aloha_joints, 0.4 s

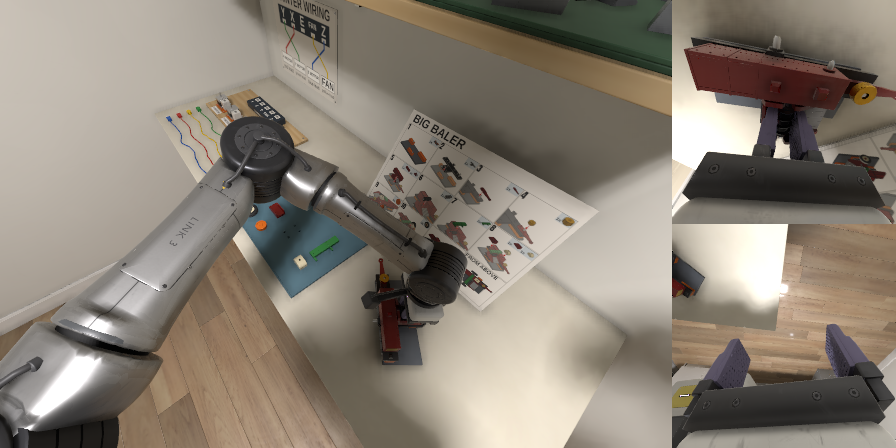R joints 143 72 -114 134 119 -99 61, 317 -317 318, 0 0 -100, 0 -100 0, 94. L joints 96 16 -110 104 91 -71 -150, 452 2 67, 0 0 -100, 84 54 0, 18. Torso joints 424. Base. Head 34 54. Camera 221 40 604, 49 33 -81, 55 -83 0
[1.672, 0.274, -1.926, 1.823, 1.589, -1.233, -2.613, 0.20, 2.491, 1.259, -1.994, 2.336, 2.080, -1.721, 1.057, 1.00, 0.424, 0.000, 0.000, 0.000, 0.587, 0.941]

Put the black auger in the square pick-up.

[1.668, 0.274, -1.929, 1.822, 1.585, -1.231, -2.613, 0.31, 2.492, 1.259, -1.993, 2.335, 2.081, -1.722, 1.057, 1.00, 0.424, 0.000, 0.000, 0.000, 0.586, 0.941]
